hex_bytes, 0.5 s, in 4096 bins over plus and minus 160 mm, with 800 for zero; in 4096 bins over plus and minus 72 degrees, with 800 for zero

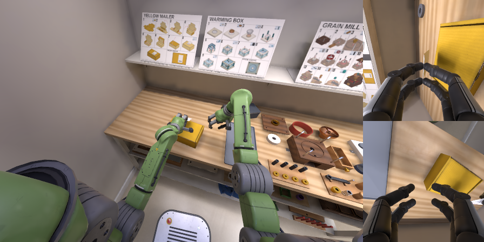R 202 557 469, -20 95 23, -98 -19 -8, 34, tips 18 -25 147, 18 25 147, -18 25 147, -18 -25 147. L 11 545 500, 30 47 83, -16 88 -44, 0, tips 18 7 146, 18 -7 147, -18 -7 146, -18 6 146. Base. Head 10 48. Camera 737, 0 74 67, 100 0 0

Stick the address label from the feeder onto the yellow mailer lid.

660B53AAC68D8A3968BBA8008008008008008008008008008008008008C592A8537FC880847FFF800800800800800800800800800800800800800800800800800
